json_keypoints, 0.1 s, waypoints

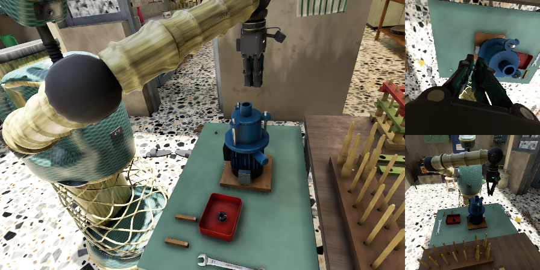R 712 176 317, -1 0 -100, -3 -100 0, 8. Camera 891 -493 597, -42 71 -57, 89 43 -13
{"arm": {"points": [712.5, 175.7, 436.5, 712.1, 189.7, 316.5, 711.3, 161.8, 316.5]}}

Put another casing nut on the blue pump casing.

{"arm": {"points": [753.3, 125.8, 436.8, 749.4, 135.2, 316.8, 755.6, 116.1, 316.8]}}
